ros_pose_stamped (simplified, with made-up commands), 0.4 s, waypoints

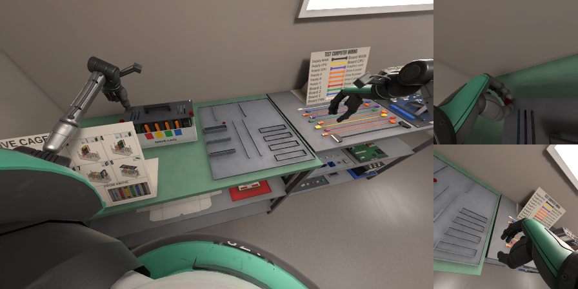R 609 -274 236, 0 -1 -100, 96 27 -1, 28, tips 15 25 124, 24 68 125, 7 68 125, -10 40 66, -21 39 60. L 506 579 182, -1 2 -100, -56 -83 -1, 9, tips 16 -32 124, 24 -55 126, 6 -58 127, -10 -40 64, -22 -39 58. Base. Head 17 49. Camera 85 23 571, 61 19 -77, 28 -96 -1
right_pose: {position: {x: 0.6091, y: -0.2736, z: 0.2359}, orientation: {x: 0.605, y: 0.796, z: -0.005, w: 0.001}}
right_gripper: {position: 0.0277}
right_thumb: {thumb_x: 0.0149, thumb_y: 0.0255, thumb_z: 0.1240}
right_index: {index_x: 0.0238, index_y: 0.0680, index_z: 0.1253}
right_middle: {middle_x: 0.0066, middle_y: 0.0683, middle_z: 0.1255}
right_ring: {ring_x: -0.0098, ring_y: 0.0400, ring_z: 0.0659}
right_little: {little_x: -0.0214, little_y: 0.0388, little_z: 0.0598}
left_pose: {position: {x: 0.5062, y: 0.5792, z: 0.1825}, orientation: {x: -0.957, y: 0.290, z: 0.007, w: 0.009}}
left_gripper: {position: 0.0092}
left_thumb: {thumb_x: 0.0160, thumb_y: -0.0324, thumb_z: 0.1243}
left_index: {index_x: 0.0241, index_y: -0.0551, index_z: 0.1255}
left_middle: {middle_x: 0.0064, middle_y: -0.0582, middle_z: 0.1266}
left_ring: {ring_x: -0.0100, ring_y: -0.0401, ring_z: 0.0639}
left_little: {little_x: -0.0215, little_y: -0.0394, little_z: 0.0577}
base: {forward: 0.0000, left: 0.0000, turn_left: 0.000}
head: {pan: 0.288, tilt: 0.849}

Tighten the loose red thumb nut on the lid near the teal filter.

right_pose: {position: {x: 0.6093, y: -0.2745, z: 0.2359}, orientation: {x: 0.605, y: 0.796, z: -0.005, w: 0.002}}
right_thumb: {thumb_x: 0.0151, thumb_y: 0.0250, thumb_z: 0.1240}
right_index: {index_x: 0.0238, index_y: 0.0674, index_z: 0.1252}
right_middle: {middle_x: 0.0066, middle_y: 0.0681, middle_z: 0.1255}
right_ring: {ring_x: -0.0099, ring_y: 0.0400, ring_z: 0.0657}
right_little: {little_x: -0.0210, little_y: 0.0393, little_z: 0.0594}
left_pose: {position: {x: 0.5064, y: 0.5764, z: 0.1842}, orientation: {x: -0.735, y: 0.678, z: 0.006, w: 0.006}}
left_gripper: {position: 0.0000}
left_thumb: {thumb_x: 0.0159, thumb_y: -0.0445, thumb_z: 0.1208}
left_index: {index_x: 0.0224, index_y: -0.0488, index_z: 0.1231}
left_middle: {middle_x: 0.0056, middle_y: -0.0483, middle_z: 0.1216}
left_ring: {ring_x: -0.0099, ring_y: -0.0401, ring_z: 0.0597}
left_little: {little_x: -0.0201, little_y: -0.0398, little_z: 0.0550}
base: {forward: 0.0000, left: -0.0001, turn_left: 0.000}
head: {pan: 0.287, tilt: 0.847}
